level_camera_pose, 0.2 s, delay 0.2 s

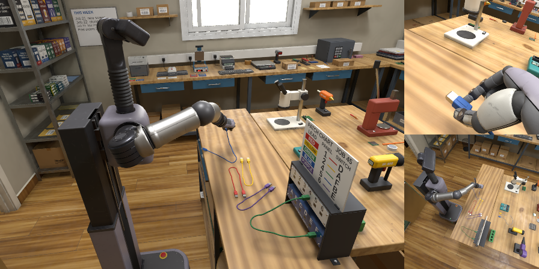R 109 615 1202, -12 82 56, 98 0 21, 3, tips 14 29 104, 13 51 105, 6 38 53, -8 36 47. Base. Camera 737, -2 47 88, 100 4 0
R527654551488582556598500521003t500500500i500500500m500500500r500500500 B500500500

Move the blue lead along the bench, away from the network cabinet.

R527660551488582556598500521000t501507498i501492497r500499500
